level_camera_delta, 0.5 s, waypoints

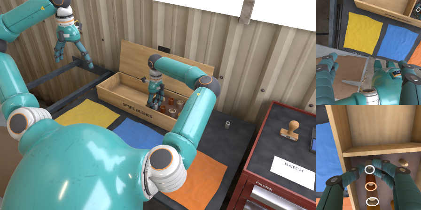R 3 705 899, 0 100 0, 57 0 82, 16, tips 0 -17 146, 12 16 146, -12 17 147. L -318 428 811, 0 100 0, 93 0 -36, 126, tips 0 75 145, 12 -74 147, -12 -74 147. Base. Camera 789, 1 62 78, 100 -2 0

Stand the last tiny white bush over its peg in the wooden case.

R500500500500498500508t500495500i500504501m500503500 L500500500 B500500500
